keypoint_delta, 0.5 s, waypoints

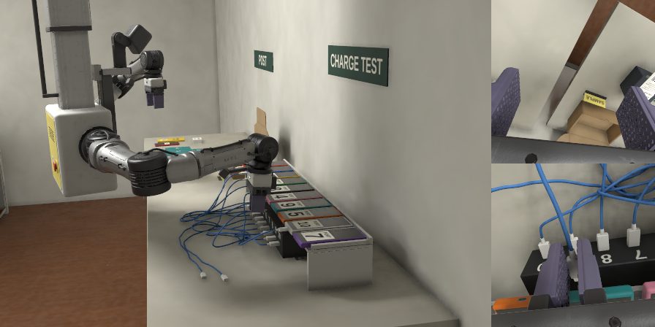R 16 486 1528, -10 99 -2, -17 0 99, 12. L -368 265 2226, 0 100 0, -42 0 91, 94. Base. Camera 613, -1 23 97, 100 3 0

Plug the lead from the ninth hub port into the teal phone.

R525503522497501513502501490 L500500500 B500500500
